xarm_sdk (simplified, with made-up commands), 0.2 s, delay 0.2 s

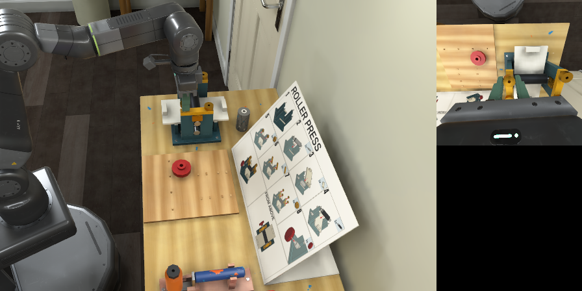R 563 -140 164, 0 0 -100, 33 94 0, 25. Base. Camera 198 -833 937, 37 52 -77, 85 -52 5
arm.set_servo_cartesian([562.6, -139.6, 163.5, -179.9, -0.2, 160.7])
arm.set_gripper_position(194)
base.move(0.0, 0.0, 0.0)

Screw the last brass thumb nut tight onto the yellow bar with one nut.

arm.set_servo_cartesian([562.7, -140.1, 156.5, -179.8, -0.2, 160.7])
arm.set_gripper_position(1)
